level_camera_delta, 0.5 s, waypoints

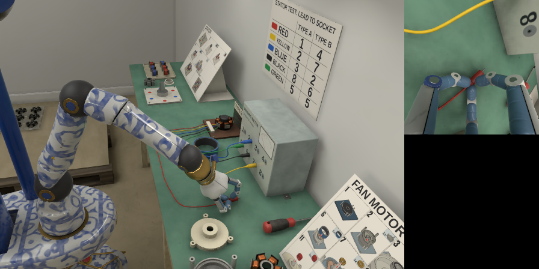R 121 752 748, 53 82 20, 69 -28 -66, 9, tips 0 -11 133, 14 8 132, -9 5 133. Base. Camera 1539, 2 56 83, 100 -4 0

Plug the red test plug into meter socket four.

R501489501500501500491t500503497i495497497m505496496 B500500500
